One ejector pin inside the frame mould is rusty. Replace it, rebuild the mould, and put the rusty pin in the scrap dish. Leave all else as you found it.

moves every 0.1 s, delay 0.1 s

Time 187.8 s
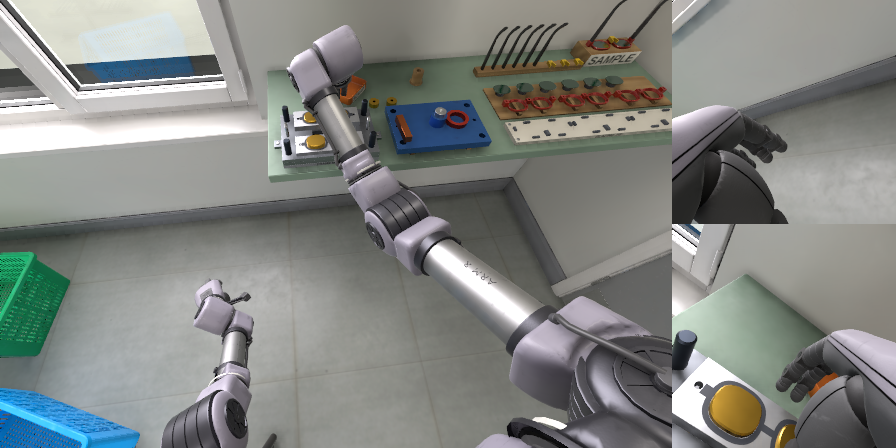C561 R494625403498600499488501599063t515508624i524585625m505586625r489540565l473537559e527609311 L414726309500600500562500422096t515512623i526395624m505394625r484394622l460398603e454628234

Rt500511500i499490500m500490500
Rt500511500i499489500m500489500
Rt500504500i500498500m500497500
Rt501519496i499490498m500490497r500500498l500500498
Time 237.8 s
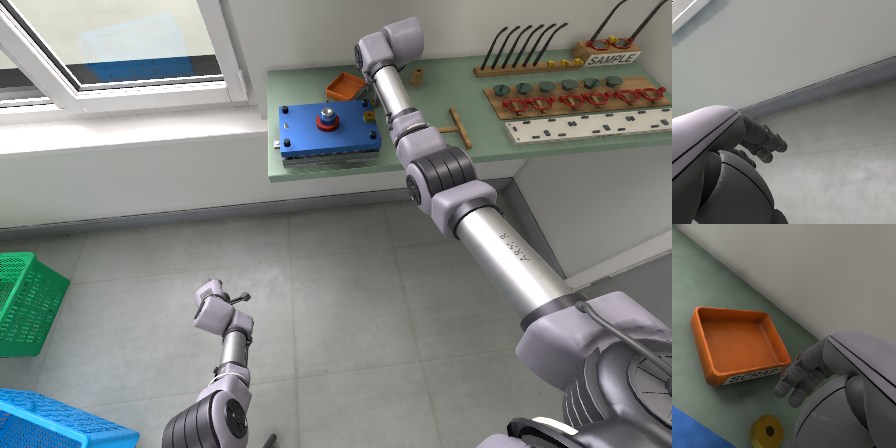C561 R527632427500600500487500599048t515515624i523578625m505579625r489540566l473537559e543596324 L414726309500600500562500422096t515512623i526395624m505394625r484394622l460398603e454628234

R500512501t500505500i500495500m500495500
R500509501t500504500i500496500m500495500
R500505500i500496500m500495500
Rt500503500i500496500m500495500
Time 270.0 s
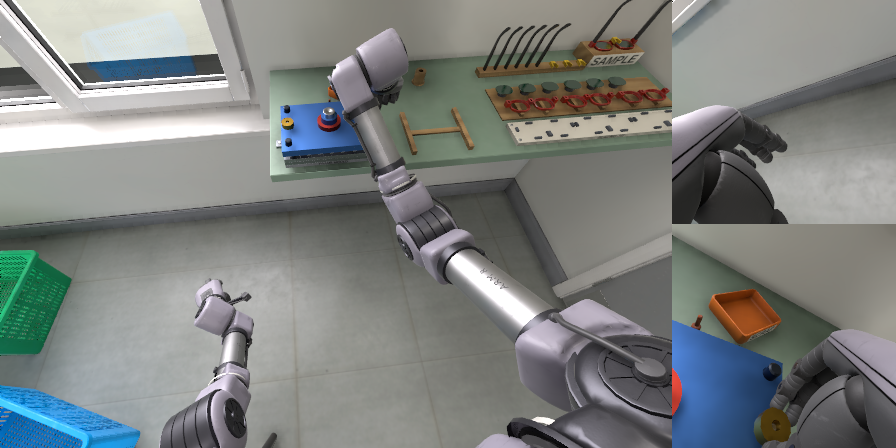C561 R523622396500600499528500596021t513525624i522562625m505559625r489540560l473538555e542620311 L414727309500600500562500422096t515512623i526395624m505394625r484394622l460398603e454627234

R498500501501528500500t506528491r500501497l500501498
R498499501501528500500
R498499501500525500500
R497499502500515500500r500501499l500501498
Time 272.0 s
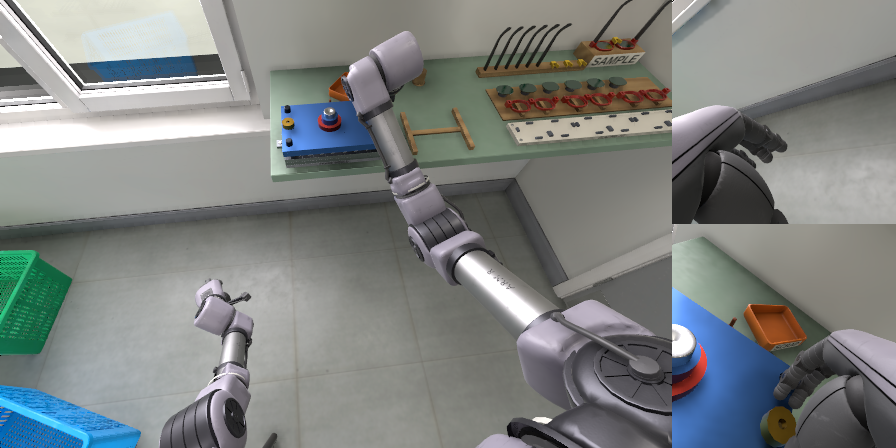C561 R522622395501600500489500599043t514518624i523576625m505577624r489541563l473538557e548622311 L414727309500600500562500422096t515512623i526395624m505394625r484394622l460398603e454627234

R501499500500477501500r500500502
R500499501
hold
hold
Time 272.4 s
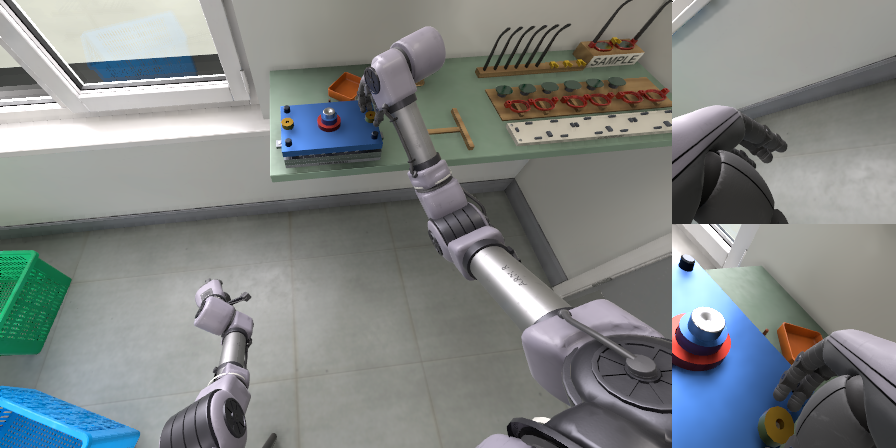C561 R522622395500600500461500592041t515519624i523575625m505574625r489540566l473538559e558621313 L414727309500600500562500422096t515512623i526395624m505394625r484394622l460398603e454627234

Rt500501500m500499500
R501500500500501500500t500504500i500497500m500496500
Rm500496500
R499501500500500500500t500504500i500496500m500496500
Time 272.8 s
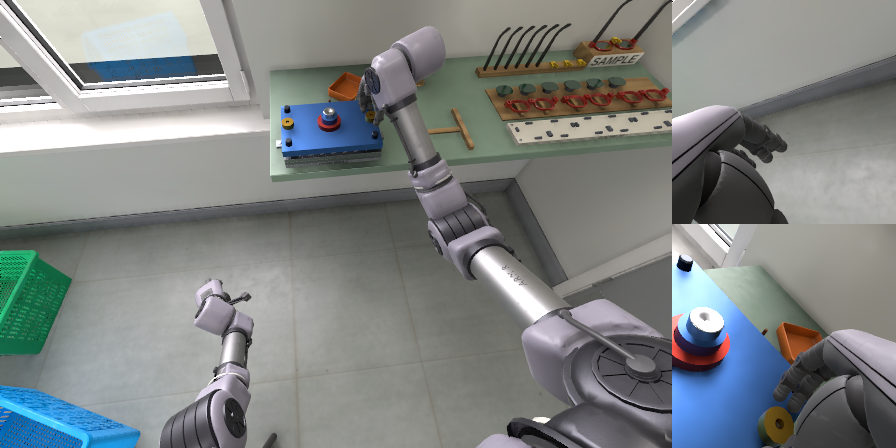C561 R522622395500600500462500593037t515521624i523573625m505572625r489540566l473538559e558621313 L414727309500600500562500422096t515512623i526395624m505394625r484394622l460398603e454627234

Rt500504500i500497500m500496500
R500500500i500497500m500496500
Rt500503500i500497500m500496500
Rt500504500i500497500m500496500
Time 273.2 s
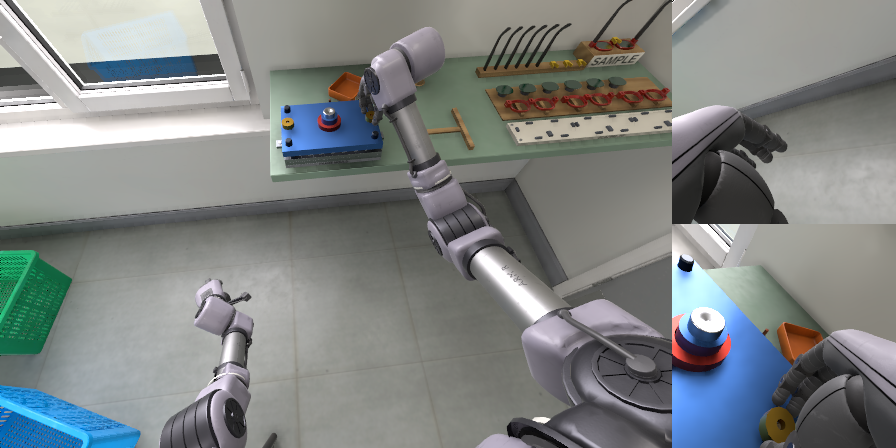C561 R522622395500600500462500593029t515524624i522569625m505567625r489540566l473538559e558621313 L414727309500600500562500422096t515512623i526395624m505394625r484394622l460398603e454627234

Ri500497500m500496500
Rt500499500i500497500m500496500
R500500500500501500500i500497500m500501500
R500500500500507500500i500497501m500501500
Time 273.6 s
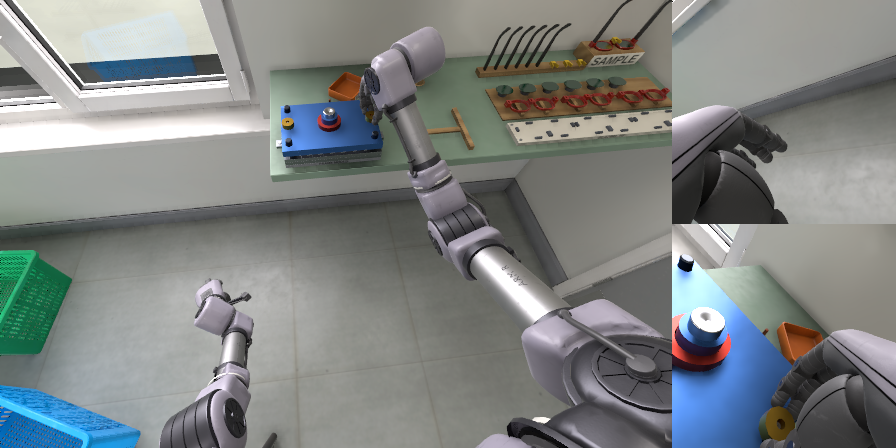C561 R522622395500600500462500593025t515525624i522566625m505564625r489540566l473538559e558621313 L414727309500600500562500422096t515512623i526395624m505394625r484394622l460398603e454627234

R500500500500515500500i500497501
R500500500500522499500t501506499i500499500m500497499
R500500500500525499500t502517496i500494497m500492497r500500498l500500498
R500500500500527500500t503526492i499490495m500488495r500500497
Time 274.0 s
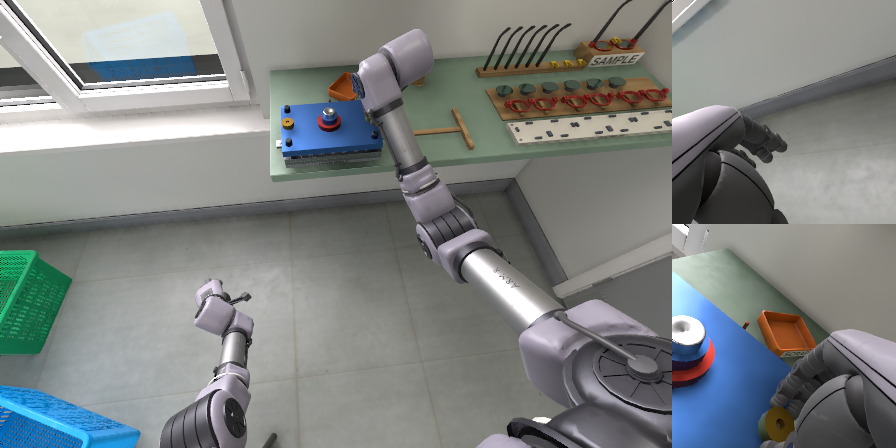C561 R522622395500600500487500599025t514525624i522565626m505564625r489540566l473538559e552621312 L414727309500600500562500422096t515512623i526395624m505394625r484394622l460398603e454627234

R500500500500527500500t504528490i499487495m500487494l500500497
R500499500500528499500t504527491i499488496r500500497
R500499501500528499500m500486495r500500497l500500498
R500499501500527500500l500500498
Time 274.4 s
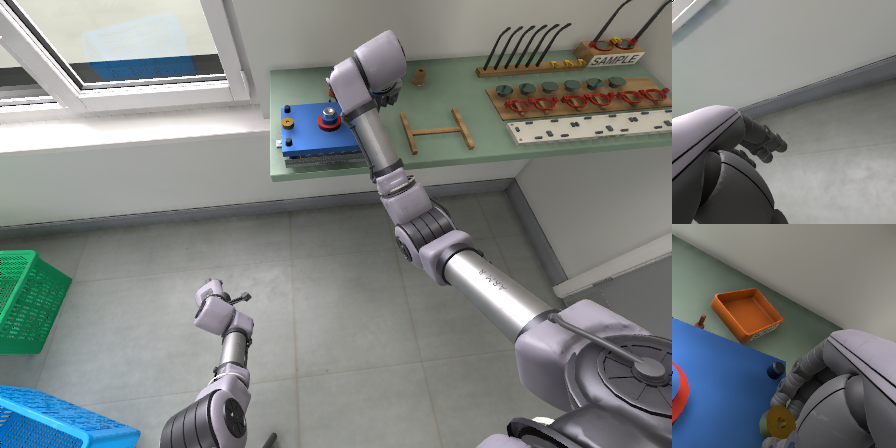C561 R522622395500600499529500596021t514528624i522564625m505564625r489540562l473538556e542620310 L414727309500600500562500422096t515512623i526395624m505394625r484394622l460398603e454627234

R500499500501527500500r500500497l500500498
R500499500500528499500
R500499500500525499500m500486494r500501497l500501498
R500499500500515500500
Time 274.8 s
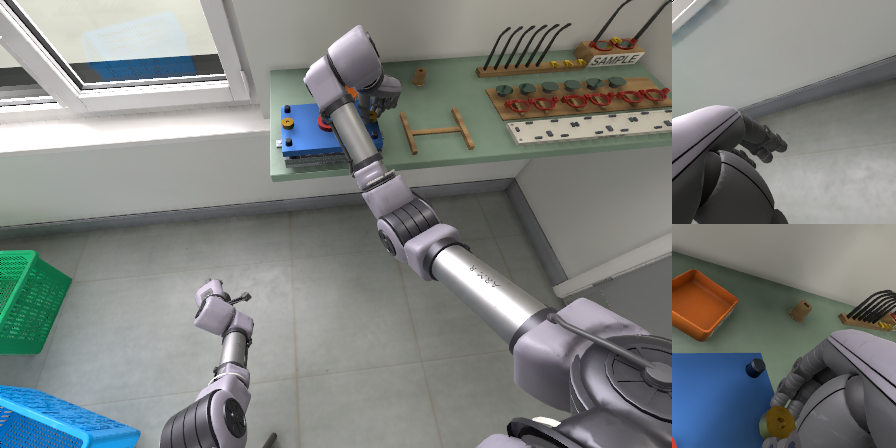C561 R522622395500600500565500576021t513528624i522564625m505564625r489540559l473538554e533615311 L414727309500600500562500422096t515512623i526395624m505394625r484394622l460398603e454627234

R500499500500505500500
Rt506526491m500485493r500501498l500501498
hold
R500500500500501500500
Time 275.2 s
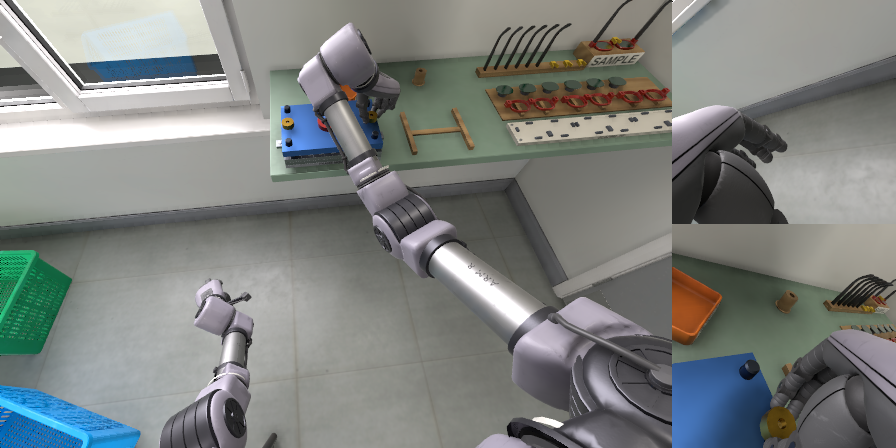C561 R522622395501600500571500570021t513528624i522564625m505564625r488542557l472539552e531612311 L414727309500600500562500422096t515512623i526395624m505394625r484394622l460398603e454627234

R500500500500509500500
R500499499500517500500
R500499499500521500500
R501500499500521500500t509526491m500484493r500501500l500501500
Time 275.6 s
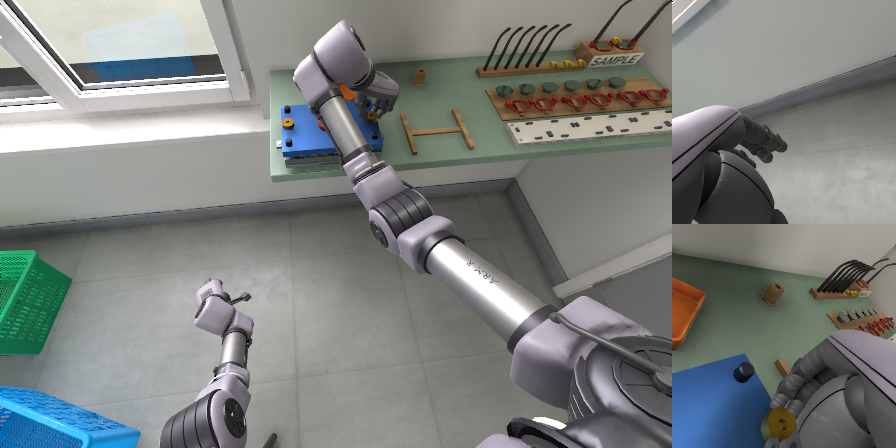C561 R522622396500600500582500557021t511528624i522563624m505565625r488542556l472540551e529609312 L414727310500600500562500422096t515512623i526395624m505394625r484394622l460398603e454627234

R501501499500496500500
Ri499491497m500482492
hold
R500500499
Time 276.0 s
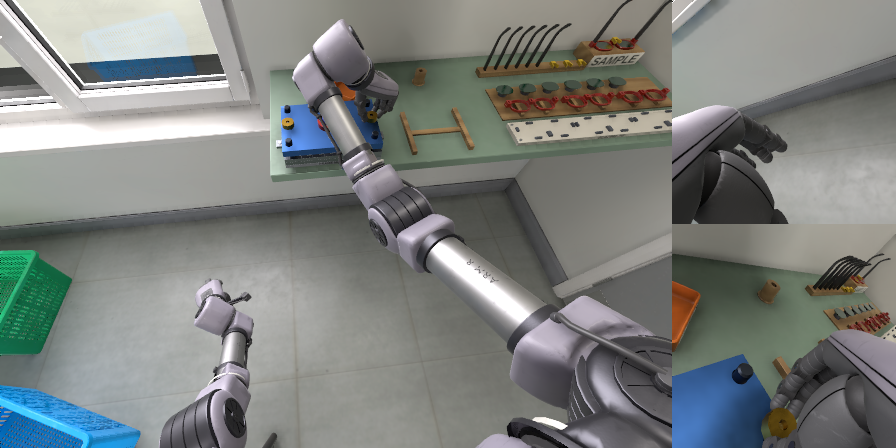C561 R522622396500600500582500558020t514528624i522562624m505565625r488543556l472540551e528609312 L414727309500600500562500422096t515512623i526395624m505394625r484394622l460398603e454627234

hold
Rt506520494i499493498m500487495
R500500499500502500500t502507498i500498499m500496498
Rt500499500i500501500m500501500
hold
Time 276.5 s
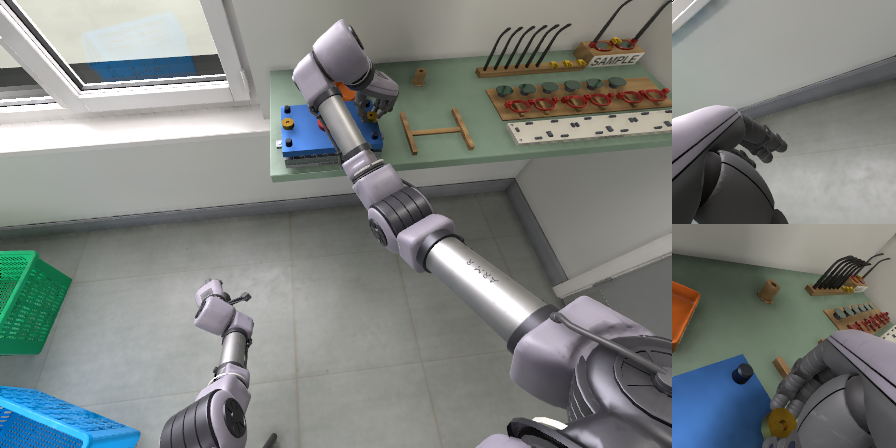C561 R522622396500600500582500557021t513528624i522563625m505565625r488543556l472540551e528608312 L414727309500600500562500422096t515512623i526395624m505394625r484394622l460398603e454627234

R501501499500500500500t500499500
Rt500499500i500501500m500500499
R500499499t500497500i500503500m500502500
R500494499t501493500i501508500m500507500r500499503l500499502
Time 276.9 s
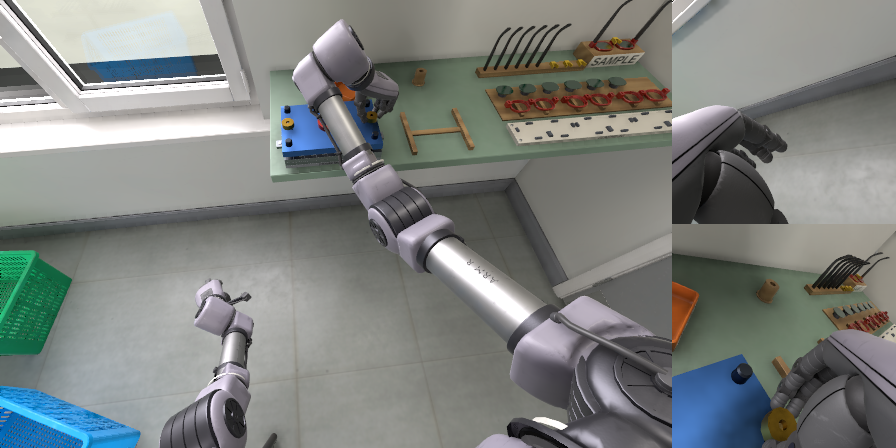C561 R522622396500600501582500557025t513526624i522564625m505567625r488543556l472540551e528609312 L414727309500600500562500422096t515512623i526395624m505394625r484394622l460398603e454627234

R500489500t501492500i501512500m500509500r500499505l500499504
R499489502500497500500m500507500r500499505l500499504
R497493503499493500500t501498500i500504500m500503500r500499505l500499505
R496494505500489500500r500499505l500499504
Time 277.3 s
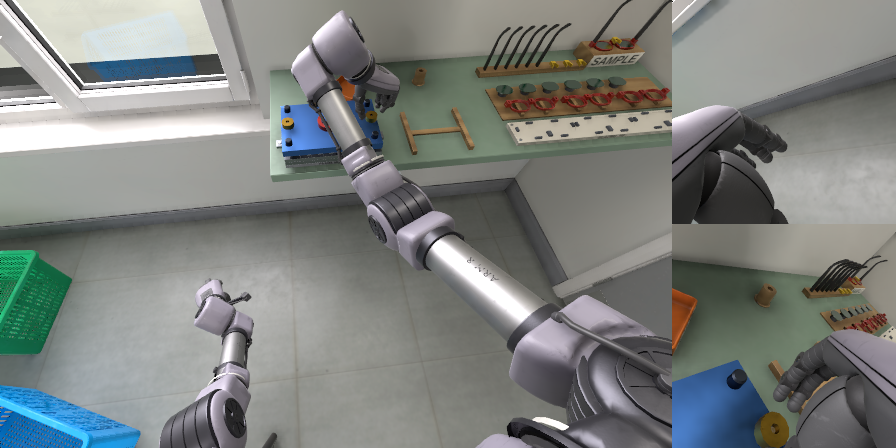C561 R521619396500600500581500558042t514518624i523575625m505575625r488542560l472539554e528607313 L414727309500600500562500422096t515512623i526395624m505394625r484394622l460398603e454627234

R495494507500486500500r500499504
R494495507500484500500r500499503l500499502
R494494508500484500500
R494495507500484500500
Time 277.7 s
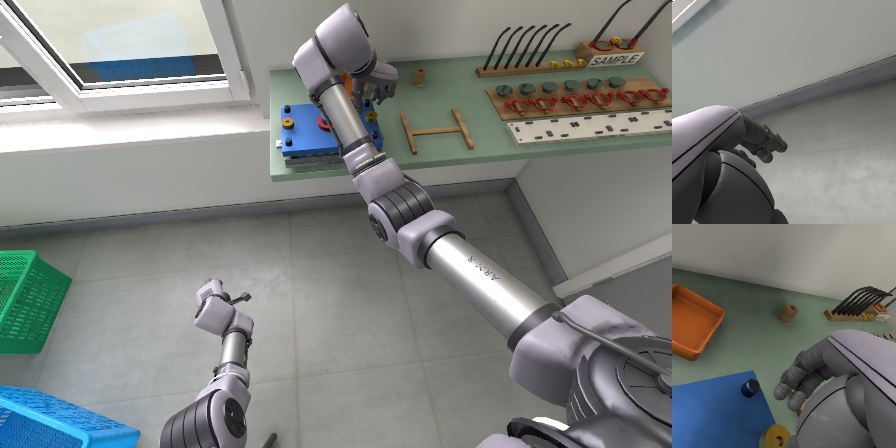C561 R519616399500600500568500573042t515518624i523576625m505575625r489541565l473538558e528607314 L414727309500600500562500422096t515512623i526395624m505394625r484394622l460398603e454627234

R495496507500486500500
R496498505500489500500
R498498503500493500500
R499499501500497500500
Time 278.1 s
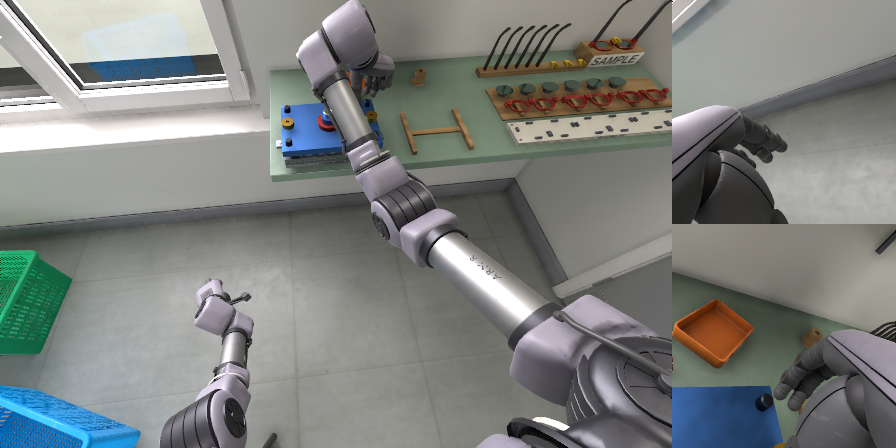C561 R517614401501600500551500586042t515518624i523576625m505575625r489540566l473538559e529606314 L414727309500600500562500422096t515512623i526395624m505394625r484394622l460398603e454627234

hold
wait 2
Rt500499501i500501501m500499500
Rt500493501i501508502m500491497
Rt500482501i502519502m500477480
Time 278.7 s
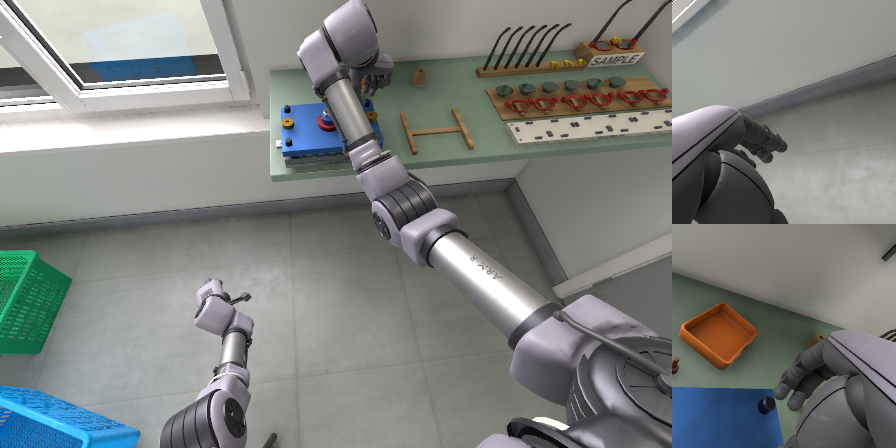C561 R517614402501600500548500587043t515518624i523576625m505575625r489540566l473538559e530606314 L414727309500600500562500422096t515512623i526395624m505394625r484394622l460398603e454627234

Rt500475499i502523500m500470461
Rt500476498i502521498m500478455
Rm500492470
hold
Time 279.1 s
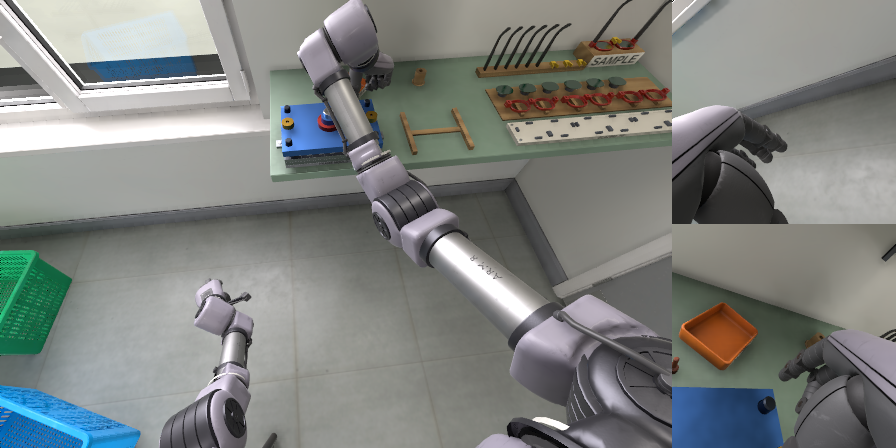C561 R517614402501600500549500587067t514491624i526602626m505544582r489540566l473538559e530606314 L414727309500600500562500422096t515512623i526395624m505394625r484394622l460398603e454627234

Rm500500496
hold
R500500501500499500500t500506501i499495501
R498499503501496500500t500510501i499492501
R496498505501492499500t500512501i499489501
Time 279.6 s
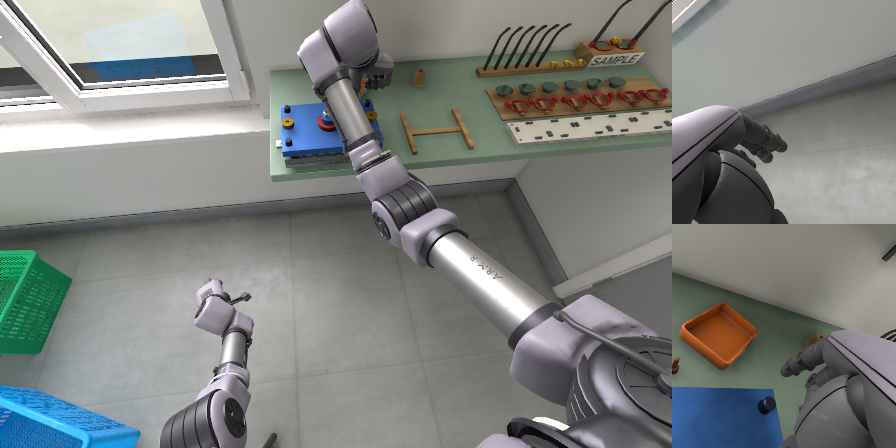C561 R517614402501600500548500588070t515489623i526604625m505544575r489540566l473538559e530606314 L414727309500600500562500422096t515512623i526395624m505394625r484394622l460398603e454627234

R493498507501489499500t500512500i499489500
R491498509502486498500t500511500i499489500
R490498511502483498500t500511500i499489500
R490499511502483498500t500511500i499489500
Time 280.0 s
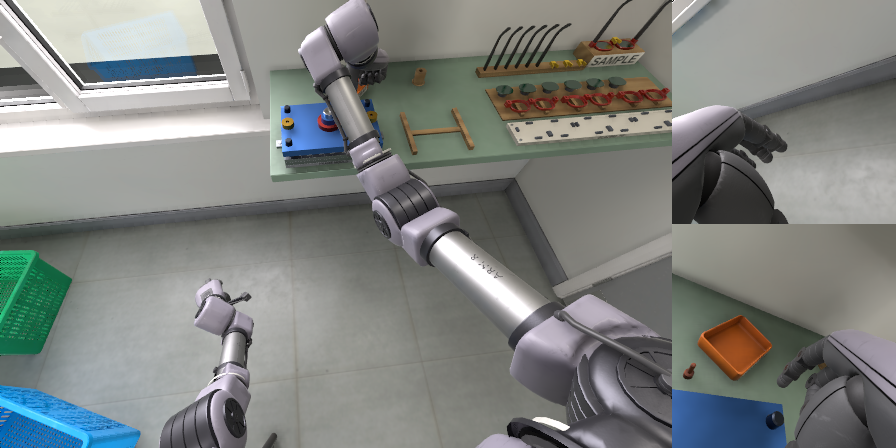C561 R514613405503600502533497594048t515504624i524589626m505544575r489540566l473538559e530606315 L414727309500600500562500422096t515512623i526395624m505394625r484394622l460398603e454627234

R490500511502483498500t500512500i499489500
R490501510502483498500t500511500i499489500
R490501510502484498500t500509500i499489500
R490501511502484498500t500507500i499489500
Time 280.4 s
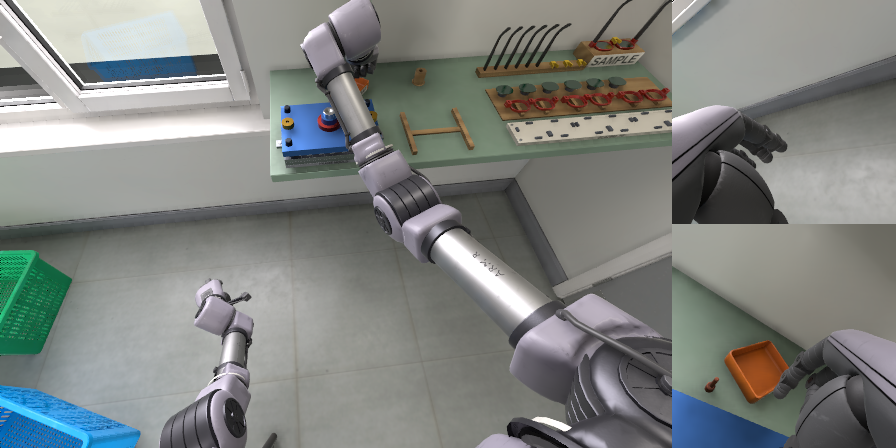C561 R509613410505600506507494600028t515517624i523576626m505544575r489540566l473538559e530604316 L414727309500600500562500422096t515512623i526395624m505394625r484394622l460398603e454627234

R490501511502483499500t500508500i499494500
R490502511502483499500t501500500i500496499
R490503511502483498500t501513497i498484495m500500498r500500499l500500499
R490505510502483498500t500501500i500499500m500500499r500500501l500500501
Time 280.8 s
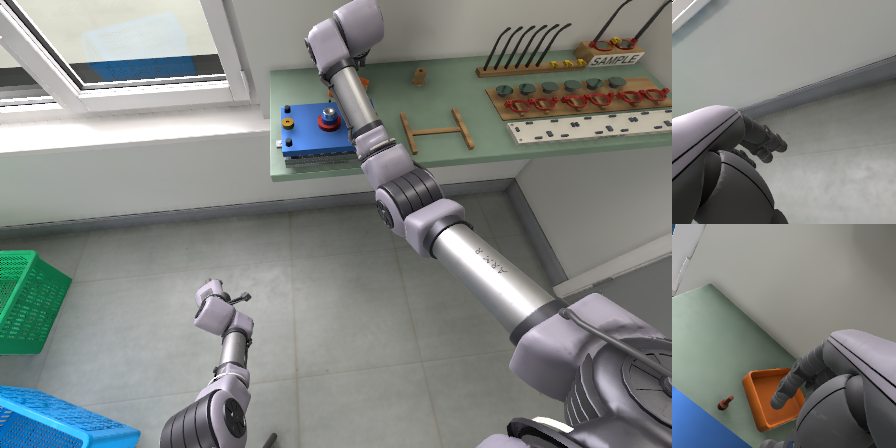C561 R505614415506599510481492598015t515525624i522566626m505544575r489540566l473538559e531601317 L414727309500600500562500422096t515512623i526395624m505394625r484394622l460398603e454627234

R490505511502483498500t500501500i500501500r500500501
R490507511502483498500t500497501i501508502m500500501r500500501l500500501
R490508511503483498500i500503501
R491511510502484499500
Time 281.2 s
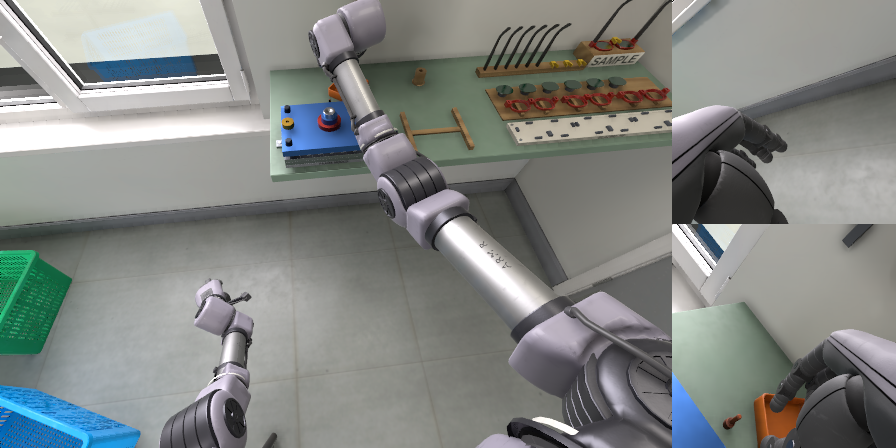C561 R500616420507599514456491589011t515528624i522563625m505544574r489540567l473538560e531597319 L414727309500600500562500422096t515512623i526395624m505394625r484394622l460398603e454627234

R491514510502484499500
R492517509502486498500
R495518506501491499500
R497515503501496500500
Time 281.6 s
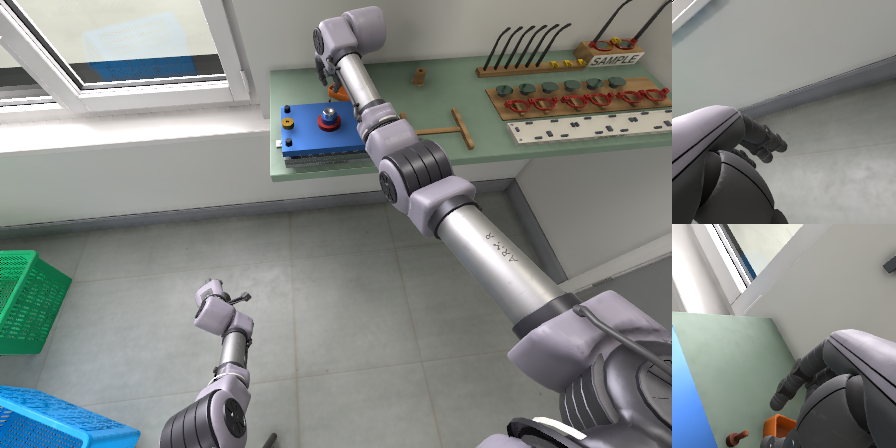C561 R496622424506598518436490576012t515528624i522565626m505544574r489540567l473538560e531589322 L414727309500600500562500422096t515512623i526395624m505394625r484394622l460398603e454627234

R499508501
hold
R500500500500500500500
hold
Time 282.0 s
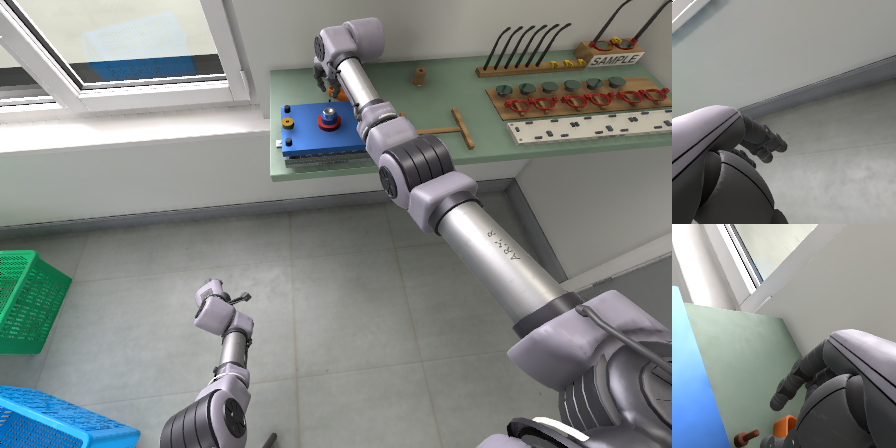C561 R496627425505598519433489573012t515528624i522565626m505544574r489540567l473538560e531588322 L414727309500600500562500422096t515512623i526395624m505394625r484394622l460398603e454627234

R500501500
R500507500
R500513499499500500500
R500514499
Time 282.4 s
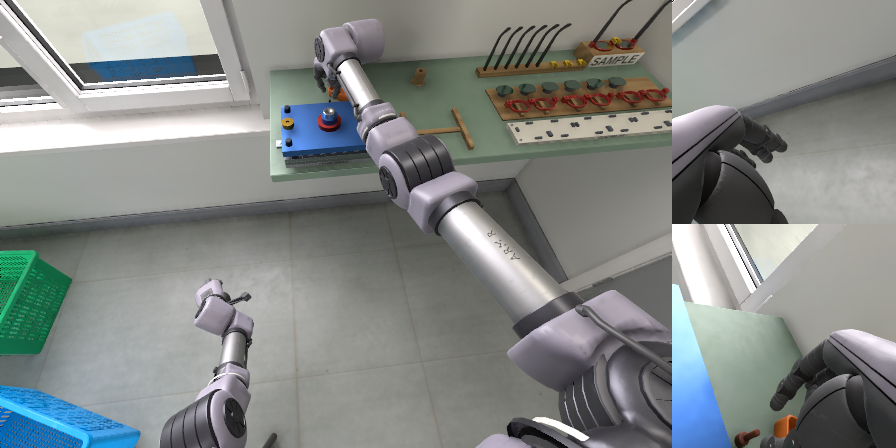C561 R496628425505598519433489573012t515528624i522565626m505544574r489540567l473538560e531588322 L414727309500600500562500422096t515512623i526395624m505394625r484394622l460398603e454627234

R500510500
R500505500
hold
hold
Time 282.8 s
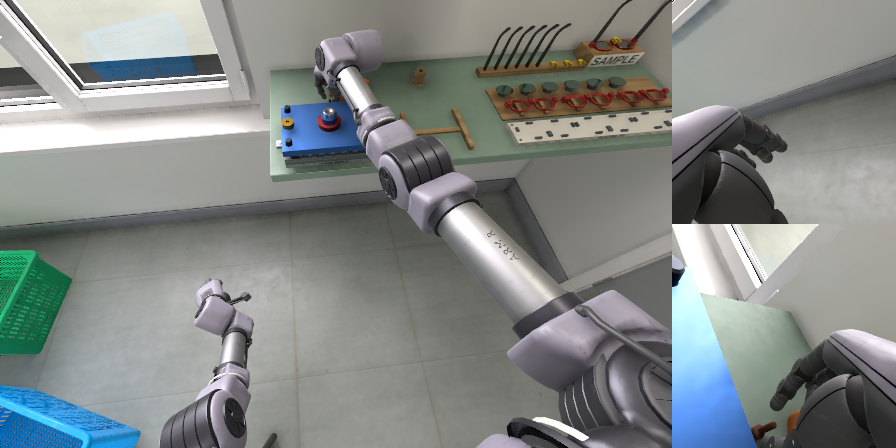C561 R496632425505598518433490573012t515528624i522565626m505544574r489540567l473538560e531588322 L414727309500600500562500422096t515512623i526395624m505394625r484394622l460398603e454627234

Rt500502501i500497500
Rt500505501i500494500
Rt500505500
Rt500506500i500494500
Rt500506500i500494500
